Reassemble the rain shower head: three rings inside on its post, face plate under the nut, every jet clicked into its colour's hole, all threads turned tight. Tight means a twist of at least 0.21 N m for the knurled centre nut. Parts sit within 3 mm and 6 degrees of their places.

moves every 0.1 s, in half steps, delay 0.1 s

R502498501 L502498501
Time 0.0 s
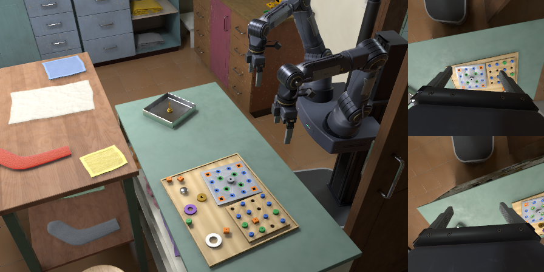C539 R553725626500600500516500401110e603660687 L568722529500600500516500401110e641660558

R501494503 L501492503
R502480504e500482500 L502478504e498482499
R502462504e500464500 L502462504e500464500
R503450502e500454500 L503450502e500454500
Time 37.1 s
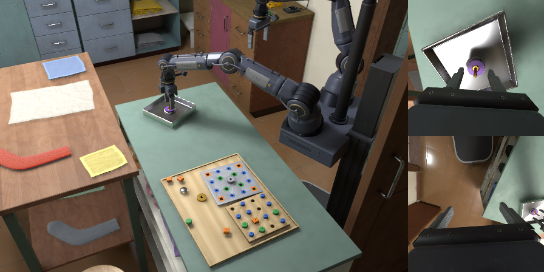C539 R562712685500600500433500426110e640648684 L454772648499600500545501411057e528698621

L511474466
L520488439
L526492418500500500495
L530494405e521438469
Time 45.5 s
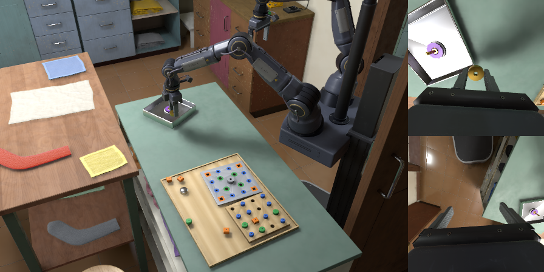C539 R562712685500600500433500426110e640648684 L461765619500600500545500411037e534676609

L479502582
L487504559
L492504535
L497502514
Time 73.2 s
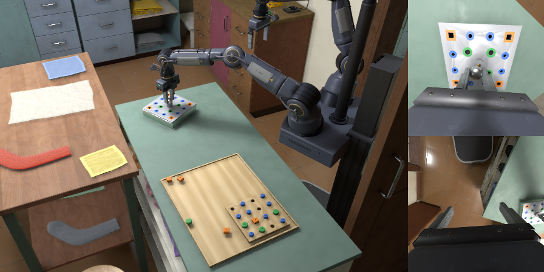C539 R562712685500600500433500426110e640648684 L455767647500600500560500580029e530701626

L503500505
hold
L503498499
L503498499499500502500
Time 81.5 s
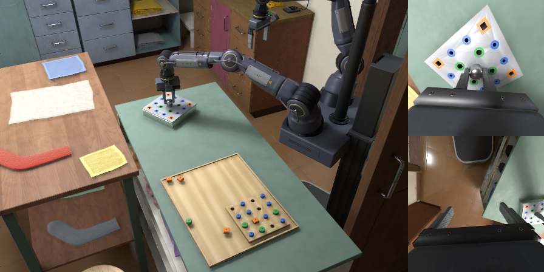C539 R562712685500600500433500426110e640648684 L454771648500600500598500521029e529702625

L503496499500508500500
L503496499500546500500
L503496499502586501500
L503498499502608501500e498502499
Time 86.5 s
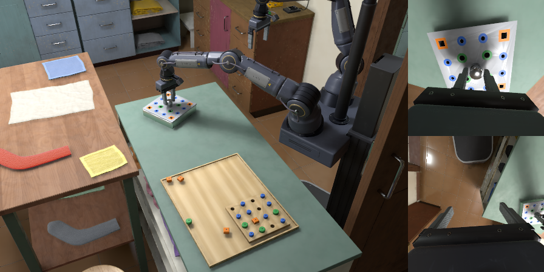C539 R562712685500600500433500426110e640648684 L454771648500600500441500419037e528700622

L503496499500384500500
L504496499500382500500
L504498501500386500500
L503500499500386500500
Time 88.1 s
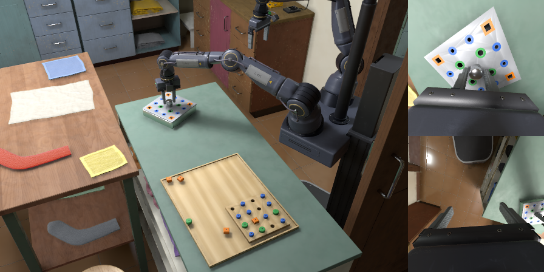C539 R562712685500600500433500426110e640648684 L454771648500600500595500530037e529702625

hold
hold
hold
L503496499500508500500
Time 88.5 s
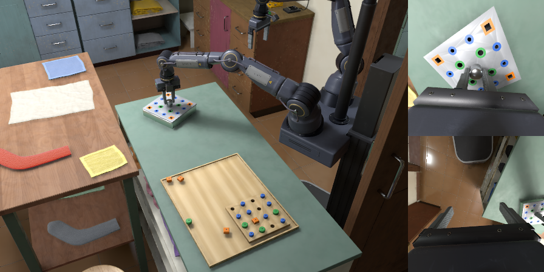C539 R562712685500600500433500426110e640648684 L454771648500600500596500530029e529702625

L503496499500546500493
L503498499499588502504
L503498499502610501500
L503498499502614501500
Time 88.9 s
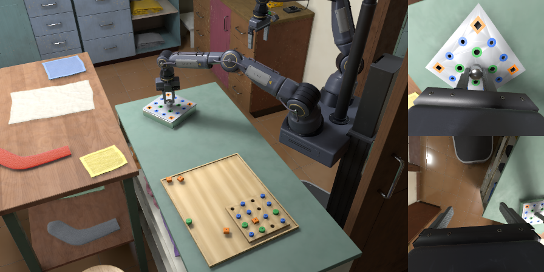C539 R562712685500600500433500426110e640648684 L454771648500600500599500488029e528702624

L502498501500612500500
L502496501499612502500
L502496501501614503500e499500502
L502496501502616501500
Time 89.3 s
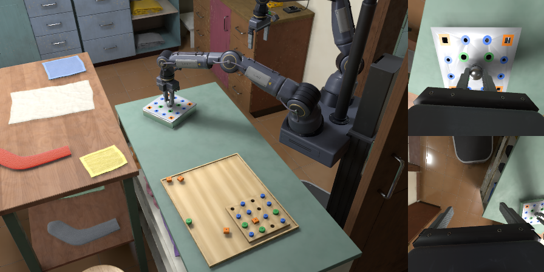C539 R562712685500600500433500426110e640648684 L454771648500600500559500420029e528701623

L502498501500614500500
L502498501502612501500
L502498501502612501500
L502498501502614501500
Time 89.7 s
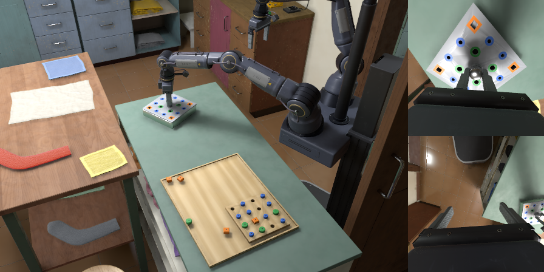C539 R562712685500600500433500426110e640648684 L454771648500600500482500402029e528701622

L502498501502614501500
L502498501502614501500
L501498503502614501500
L501498503502614501500
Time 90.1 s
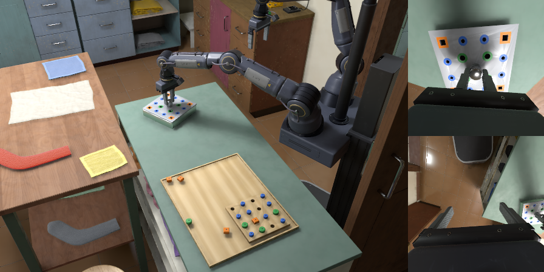C539 R562712685500600500433500426110e640648684 L454771648500600500416500445029e527700621

L501498503502616501500
L503496503502616501500e500500500
L503496503502614501500
L503496503502612501500
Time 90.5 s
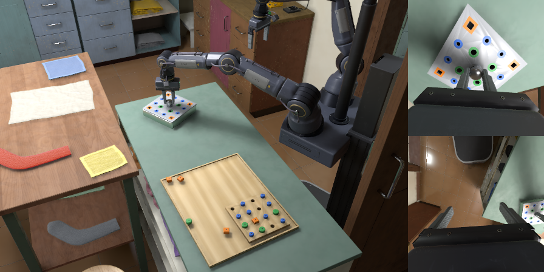C539 R562712685500600500433500426110e640648684 L454771648500600500403500525029e527700620

L504496501502616501500
L504496501502616501500
L504498501502614501500
L504498501500606500500
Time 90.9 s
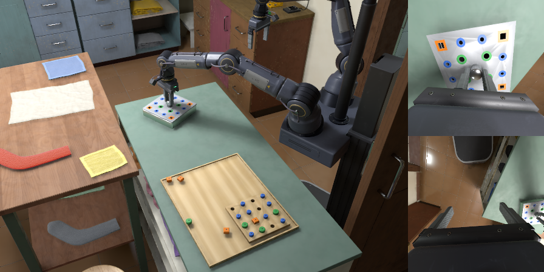C539 R561712685500600500433500426110e640648684 L454771648500600500444500583029e526699619

L504496501500568500500
hold
hold
hold
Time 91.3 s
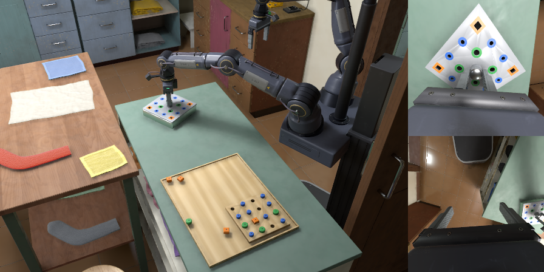C539 R562712685500600500433500426110e640648684 L454771648500600500491500600029e526699618

L504496501500500500510
L504496501500500500508
hold
hold
L505500497500476500500
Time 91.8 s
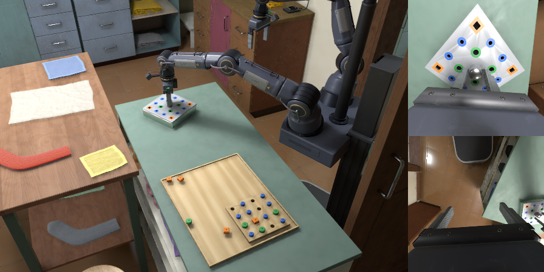C539 R562712685500600500433500426110e640648684 L454771648500600500491500600039e526700618

L505500497500430500500
L504498499500398500500
L502498501500384500500
L502498501500384500500
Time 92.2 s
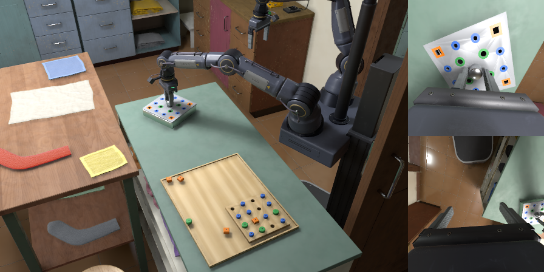C539 R562712685500600500433500426110e640648684 L454771648500600500434500576037e526700618

L504498499500384500500e504506514
L504498499500386500500
L504498499500384500500
L503498499500382500500
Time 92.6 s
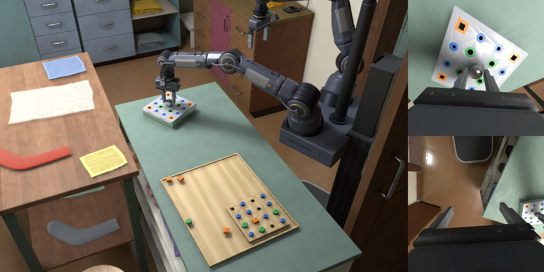C539 R562712685500600500433500426110e640648684 L454771648500600500400500503037e527700620

L503496499500382500500
L504498499500382500500
L504498499500386500500
L504498499500384500500
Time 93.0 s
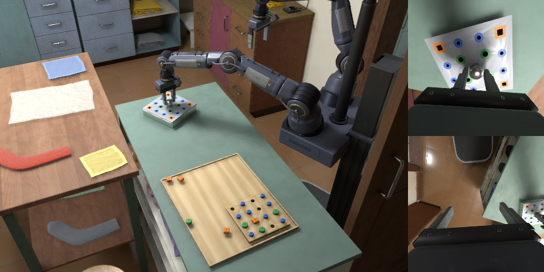C539 R562712685500600500433500426110e640648684 L454771648500600500425500434037e527700621

L503498499500386500500
L503498499500382500500
L503496499500384500500
L504496499500384500500e502512513
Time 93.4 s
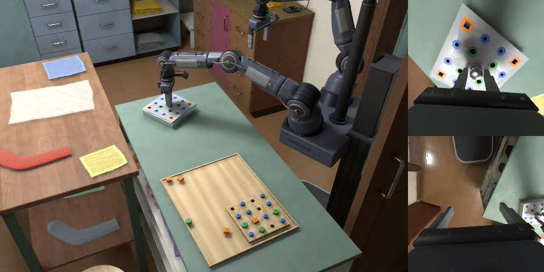C539 R562712685500600500433500426110e640648684 L454771648500600500497500400037e528700622

L504498499500384500500
L504498501500384500500
L503498499500386500500
L503498499500384500500
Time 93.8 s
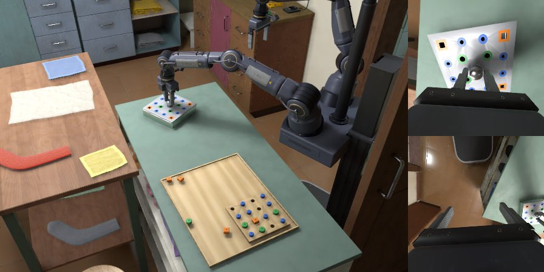C539 R562712685500600500433500426110e640648684 L454771648500600500572500431037e529701624

L503498499500384500500
L504498501500384500500
L503498499500382500500
L503498499500408500500
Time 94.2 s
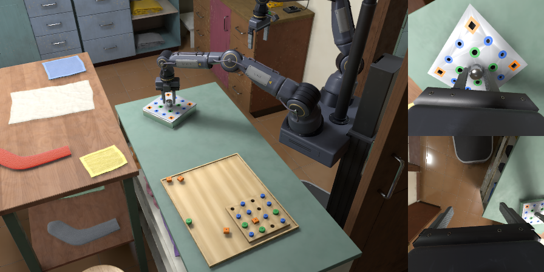C539 R562712685500600500433500426110e640648684 L454771648500600500598500518037e529702625

L503498499500454500500
L504498499
hold
L504496499499500502486
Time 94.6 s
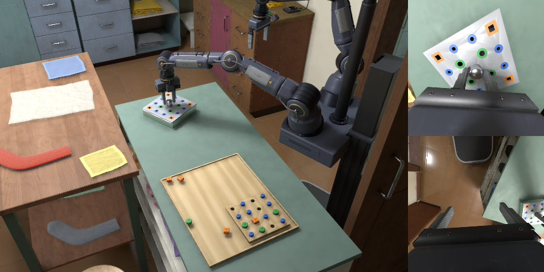C539 R562712685500600500433500426110e640648684 L454771648500600500593500537037e529702625

L503498499
hold
L503498499
hold
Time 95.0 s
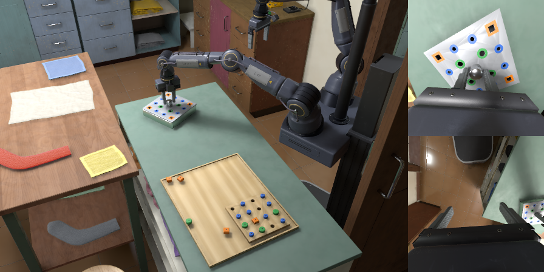C539 R562712685500600500433500426110e640648684 L454771648500600500593500537030e529702625

hold
L504498499500524500500
L504498499500568500493
L503498499500600500500
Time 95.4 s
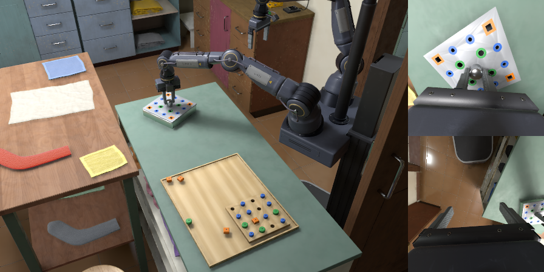C539 R562712685500600500433500426110e640648684 L454771648500600500597500525029e529702625

L503498499500612500504
L503498499500612500500
L503498499500612500500e498506499
L503498499500612500500
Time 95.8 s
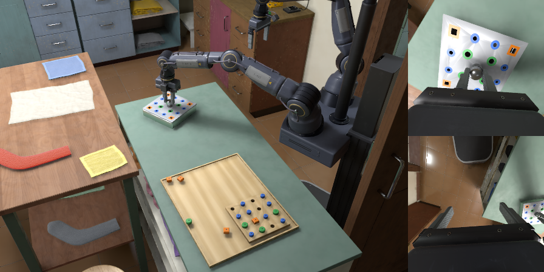C539 R562712685500600500433500426110e640648684 L454771648500600500581500441029e529701624

L502498501500616500500
L502498501500614500500
L502498501500614500500
L502498501500616500500
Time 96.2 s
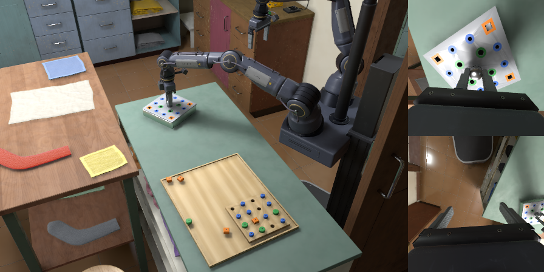C539 R562712685500600500433500426110e640648684 L454771648500600500522500402029e528701623

L502498501502616501500
L502498501502614501500
L502498501502612501500
L502498501502616501500
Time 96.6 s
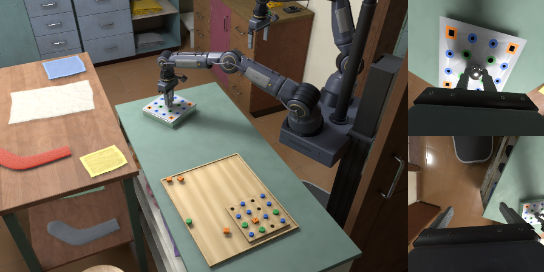C539 R562712685500600500433500426110e640648684 L454771648500600500444500417029e528700622

L501498503502616501500
L501498503502614501500e498506499
L501498503502614501500
L503498503500616500500
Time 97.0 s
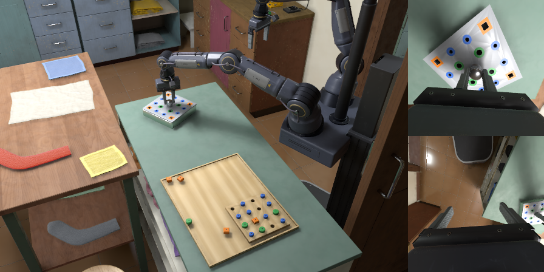C539 R562712685500600500433500426110e640648684 L454771648500600500401500485029e527700621

L503498503500614500500
L503498503502614501500
L503498503502614501500
L504498501502614501500
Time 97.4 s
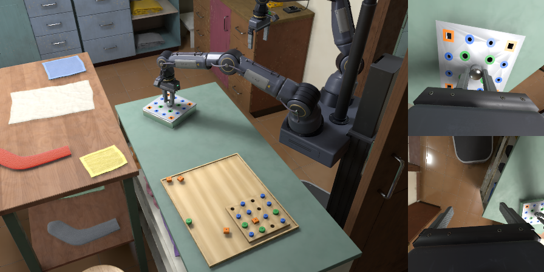C539 R562712685500600500433500426110e640648684 L454771648500600500428500570029e526700619

L504498501502616501500
L504498501500588500500
L504498501500546500500
hold
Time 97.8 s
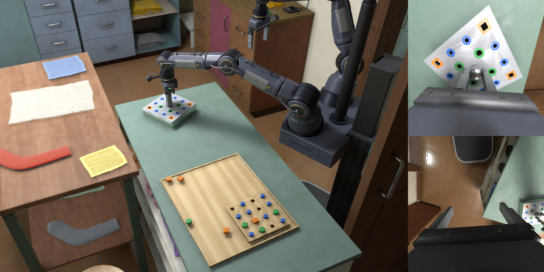C539 R562712685500600500433500426110e640648684 L454771648500600500480500598029e526699618

L504498501500502500500
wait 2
L504498501500500500510
L504498501500500500508
hold
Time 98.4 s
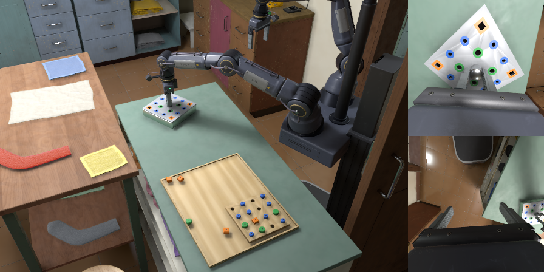C539 R562712685500600500433500426110e640648684 L454771648500600500482500598029e526700618

hold
hold
hold
L504498499500474500500
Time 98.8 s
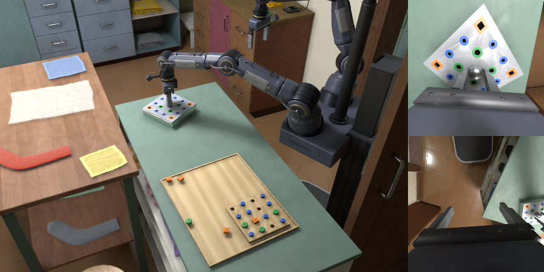C539 R562712685500600500433500426110e640648684 L454771648500600500482500598037e526700618

L504498499500430500500
L504498499500398500500
L503498499500386500500
L504498499500386500500e504506512
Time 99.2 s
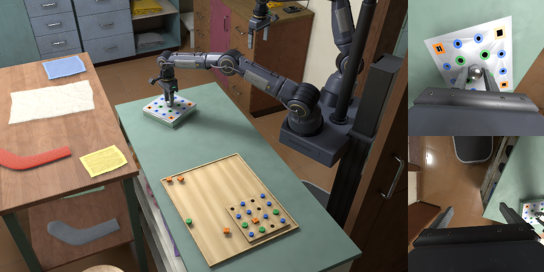C539 R562712685500600500433500426110e640648684 L454771648500600500436500577037e526700618

L503496499500384500500
L504496499500382500500
L503498499500382500500
L503498499500384500500
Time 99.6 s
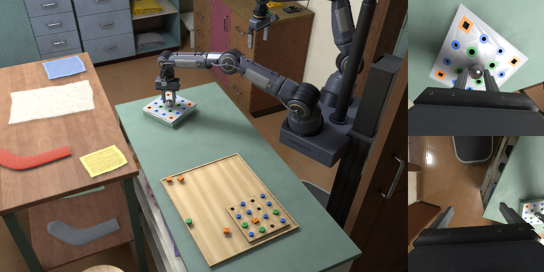C539 R562712685500600500433500426110e640648684 L454771648500600500400500493037e527700620

L504498499500384500500
L504498499500384500500
L504498499500384500500
L502498501500382500500
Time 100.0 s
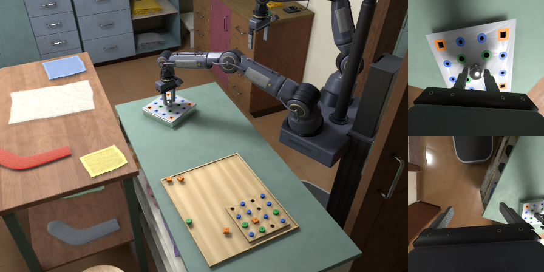C539 R562712685500600500433500426110e640648684 L454771648500600500439500421037e528700621

L502496501500386500500
L503498499500384500500e502512511
L504498499500386500500
L504498499500386500500
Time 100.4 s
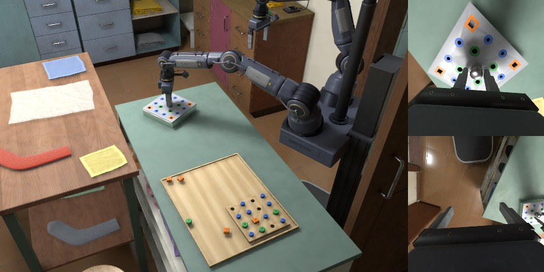C539 R562712685500600500433500426110e640648684 L454771648500600500506500400037e528701623

L504498499500382500500
L503498499500382500500
L503498499500382500500
L503498499500384500500
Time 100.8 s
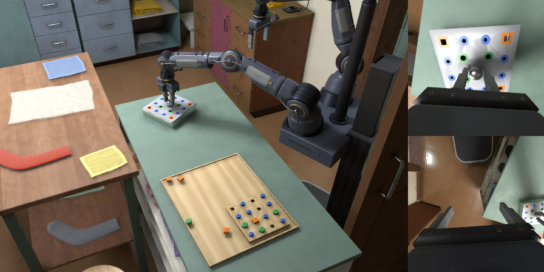C539 R562712685500600500433500426110e640648684 L454771648500600500584500446037e528702624

L504498499500386500500
L504496501500382500500
L504496501500384500500
L503498499500410500500
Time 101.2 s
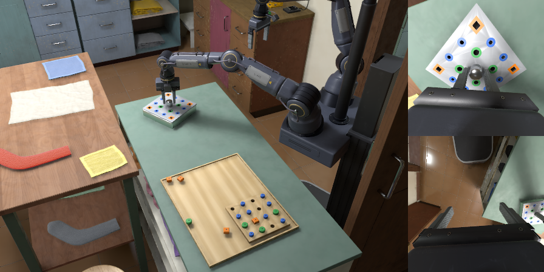C539 R562712685500600500433500426110e640648684 L454771648500600500599500516037e529702625

L503498499500454500500
hold
hold
L504498499499500502485
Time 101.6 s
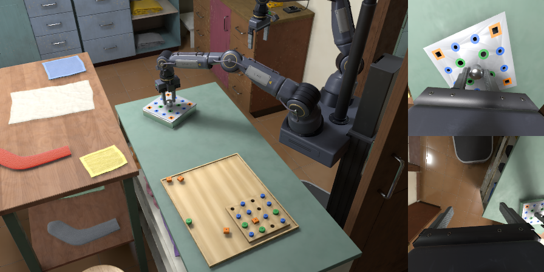C539 R562712685500600500433500426110e640648684 L454771648500600500589500545037e529703625

hold
hold
hold
hold
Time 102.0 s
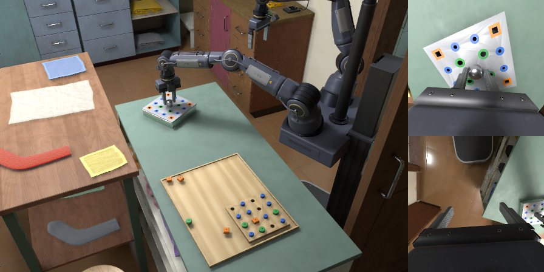C539 R562712685500600500433500426110e640648684 L454771648499600500589501546029e529702625

hold
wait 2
L504498499501526498500
L504498499500568500500e496508501
L504498499500600500500
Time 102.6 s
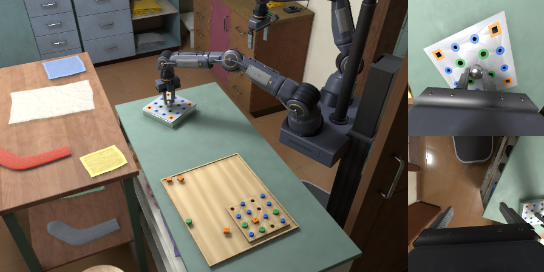C539 R562712685500600500433500426110e640648684 L454771648500600500594500534029e529702625

L503498499500614500500
L503498499500616500500
L503498499500612500500
L503498499500614500500
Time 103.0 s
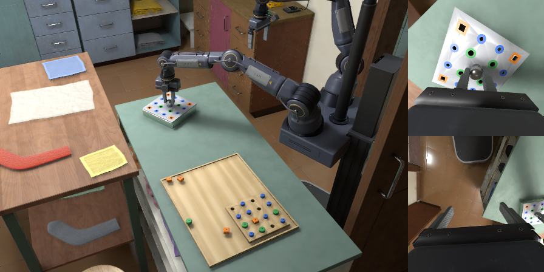C539 R562712685500600500433500426110e640648684 L454771648499600500594500466029e529702625

L503498499500614500500
L502498501500616500500
L502498501500616500500e492508497
L502498501500614500500
